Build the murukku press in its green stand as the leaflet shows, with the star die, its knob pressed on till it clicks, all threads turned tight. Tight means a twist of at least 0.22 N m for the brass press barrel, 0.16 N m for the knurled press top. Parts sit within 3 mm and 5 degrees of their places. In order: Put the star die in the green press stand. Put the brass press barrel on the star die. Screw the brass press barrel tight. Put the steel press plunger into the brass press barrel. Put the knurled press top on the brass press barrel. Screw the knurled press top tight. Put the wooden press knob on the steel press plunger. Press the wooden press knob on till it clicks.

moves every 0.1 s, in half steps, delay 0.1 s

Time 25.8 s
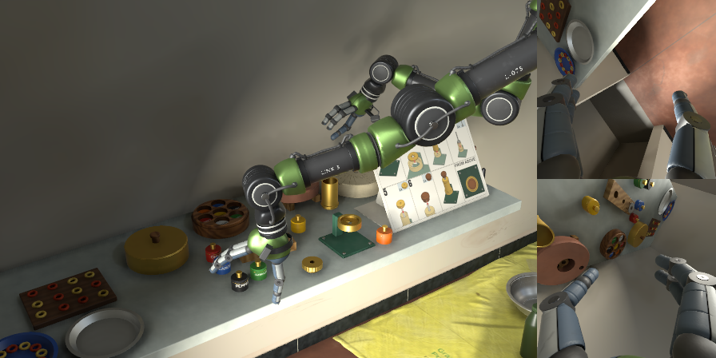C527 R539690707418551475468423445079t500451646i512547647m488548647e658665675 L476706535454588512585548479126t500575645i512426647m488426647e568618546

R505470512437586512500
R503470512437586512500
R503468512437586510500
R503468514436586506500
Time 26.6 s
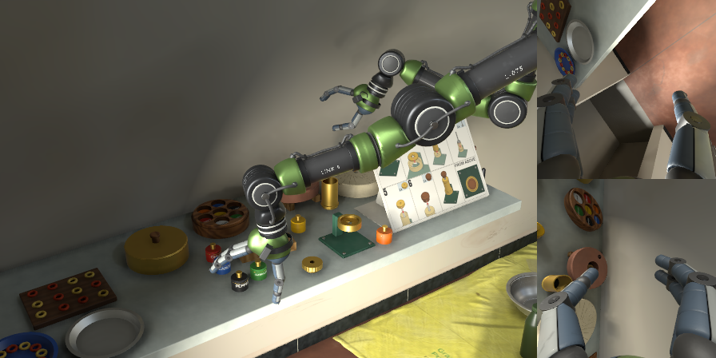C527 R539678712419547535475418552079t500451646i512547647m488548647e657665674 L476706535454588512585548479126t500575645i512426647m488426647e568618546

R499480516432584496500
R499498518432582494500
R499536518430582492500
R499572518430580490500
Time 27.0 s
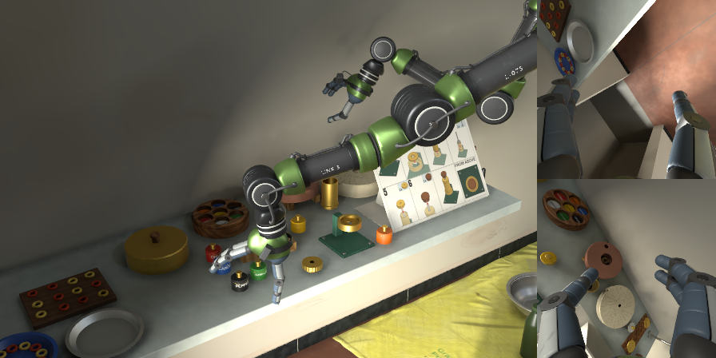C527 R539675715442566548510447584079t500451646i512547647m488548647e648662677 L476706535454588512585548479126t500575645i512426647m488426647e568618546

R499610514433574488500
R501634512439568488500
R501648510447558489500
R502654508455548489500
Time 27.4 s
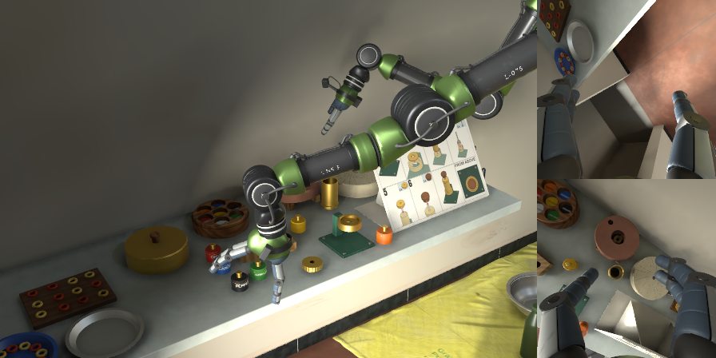C527 R539695717468587537547480586079t500451646i512547647m488548647e644661680 L476706535454588512585548479126t500575645i512426647m488426647e568618546

R502648506462538492500
R502638504468530494500
R504620504474524494500
R502598504480520497500
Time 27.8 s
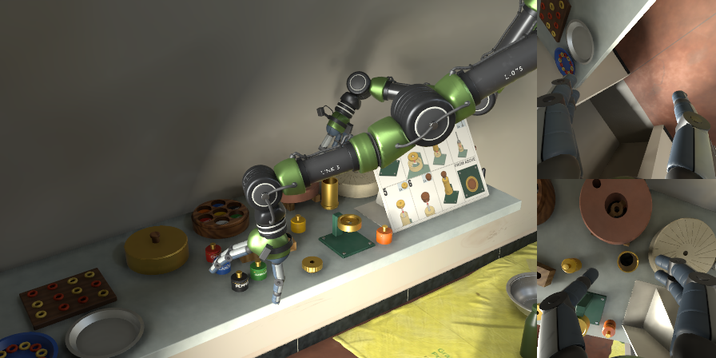C527 R539721718481596521565496576079t500451646i512547647m488548647e639658684 L476706535454588512585548479126t500575645i512426647m488426647e568618546

R504562502488512497500
hold
hold
hold
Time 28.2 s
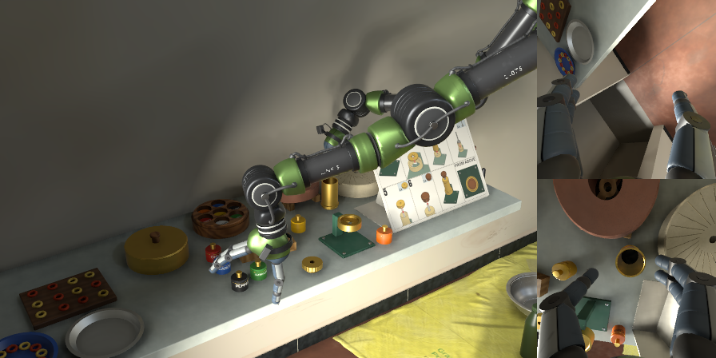C527 R539732718484597516571500571079t500451646i512547647m488548647e637657685 L476706535454588512585548479126t500575645i512426647m488426647e568618546

R504512502t500503500i500497500m500497500
R504524504t500504500i500496500m500496500
R506542504m500495500
R506554506t500504500i500496500m500495500
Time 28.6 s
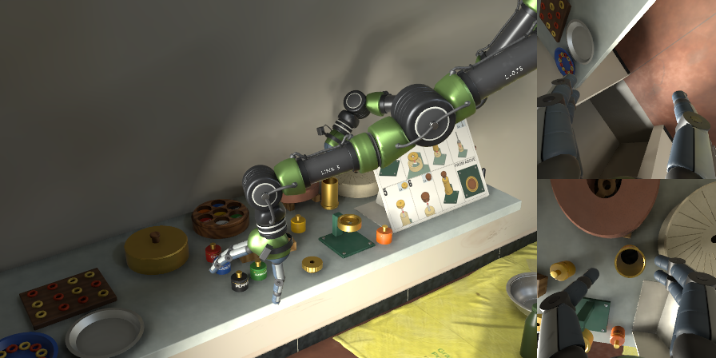C527 R539734718484597516571500571074t500454646i512545647m488545647e636656686 L476706535454588512585548479126t500575645i512426647m488426647e568618546

R506560506500498500500t500504500i500496500m500495500
R504556506t500504500i500495500m500495500
R502542506t500505500i500495500m500495500
R502528504t500505500i500495500m500495500
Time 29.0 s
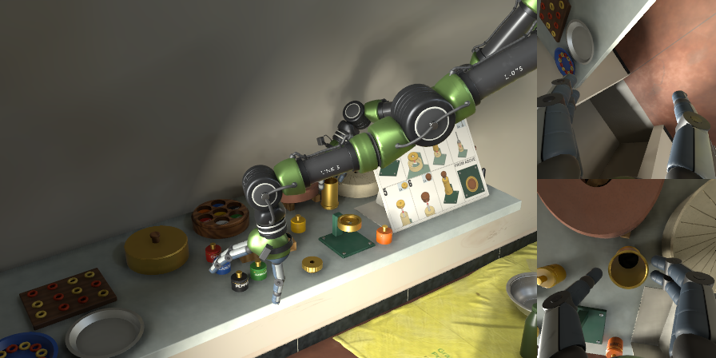C527 R539744719484597516570500572064t500458646i512540647m488540647e631653689 L476706535454588512585548479126t500575645i512426647m488426647e568618546

R502514504t500505500i500495500m500495500
Rt500505500i500495500m500495500
Rt500505500i500495500m500495500
Rt500505500i500495500m500495500
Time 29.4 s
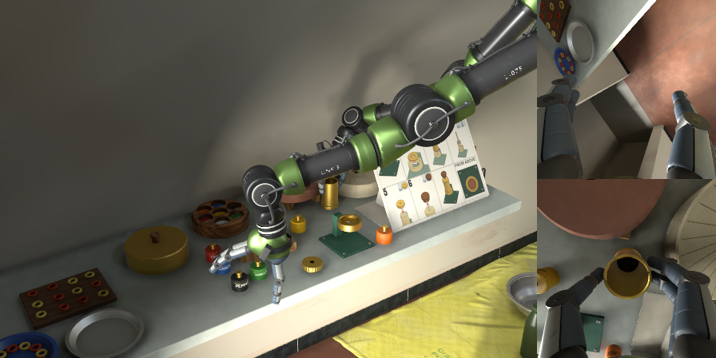C527 R539747719484597516570500572053t500464646i512535647m488534647e630651690 L476706535454588512585548479126t500575645i512426647m488426647e568618546

Rt500506500i500494500m500495500
Rt500506500i500494500m500500499
Rt500504499i500497499m500497499
R502496500t500514496i500489497m500488497
R502482500t500523492i500481495m500480496
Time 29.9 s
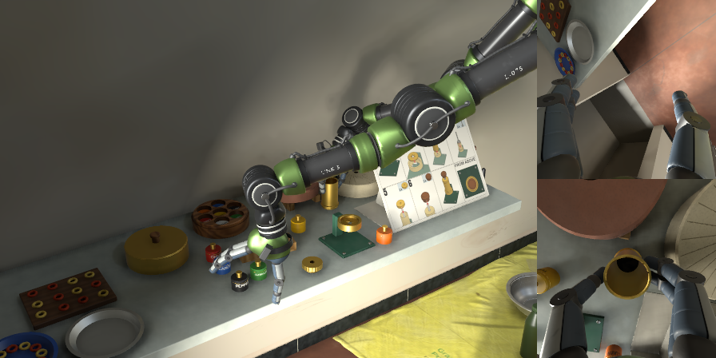C527 R539746719484597516570500572047t500468646i512532647m488533646e630651690 L476706535454588512585548479126t500575645i512426647m488426647e568618546

R502456500t500527490i500478493m500477494
R502416500t500527490i500477493m500477494
R504386498500494500500m500476494
R506384494500468500500
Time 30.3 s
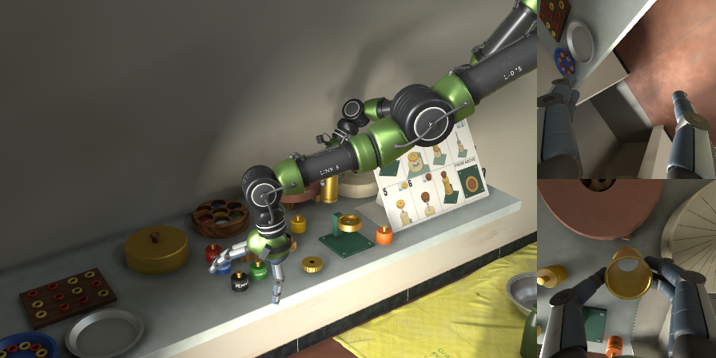C527 R539735719483597516569500572044t500470645i512531647m488532647e636656687 L476706535454588512585548479126t500575645i512426647m488426647e568618546

R507404486500438500500
R507434478500412500500
R506454470500400500500
R506470462500394500500
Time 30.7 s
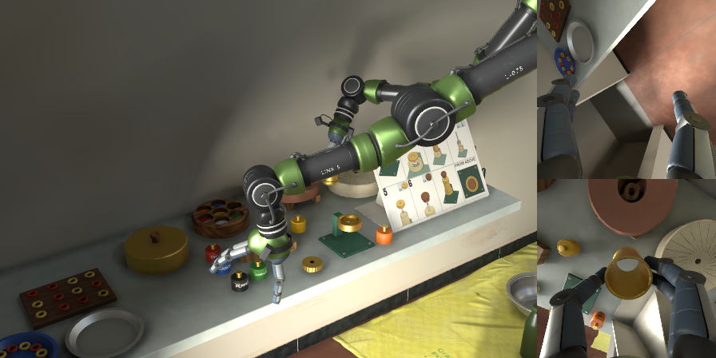C527 R540721715478597508531499595044t500470645i512531647m488532647e634654689 L476706535454588512585548479126t500575645i512426647m488426647e568618546

R506476458498392500500
R507480456498392498500
R505482456500392500500
R499486456502394502500
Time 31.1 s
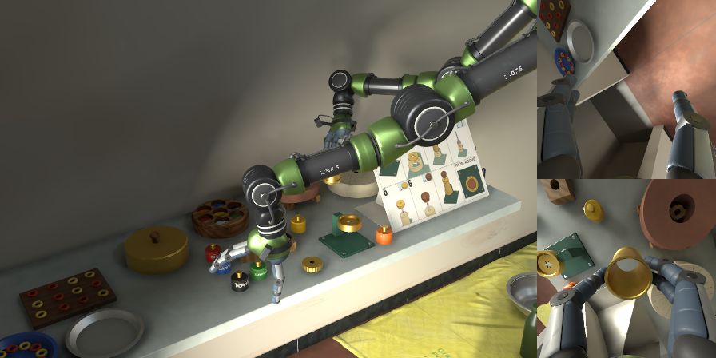C527 R540718708478597493466499594044t500470645i512531647m488532647e624647692 L476706535454588512585548479126t500575645i512426647m488426647e568618546

R493490457504394504500
R487492457508394506500
R483492457510396509500
R487492455510396509500
